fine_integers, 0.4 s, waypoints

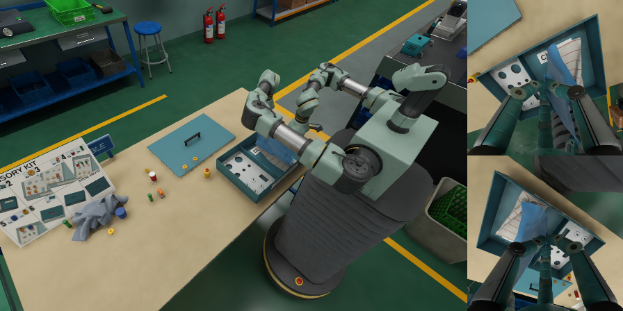R 341 6 236, 0 0 -100, -2 100 0, 1, tips 0 -6 148, 8 5 149, -8 6 148. L 544 4 237, 0 0 -100, 7 -100 0, 0, tips 0 9 148, 4 -3 148, -6 -4 149. Base. Camera 18 794 1062, 42 -48 -77, -70 -71 5
34095,645,23569,247,-31408,55,129,0,-597,14807,836,523,14890,-808,608,14822,54381,360,23653,31393,1082,44,0,0,895,14791,438,-326,14769,-610,-434,14875,0,0,0

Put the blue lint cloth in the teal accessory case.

34211,6522,17136,256,-31426,18,549,0,919,13959,-1115,-633,13594,884,-542,13663,54522,6194,17174,31411,1073,37,671,0,-570,14027,-1222,723,13609,1196,697,13634,4,-2,0
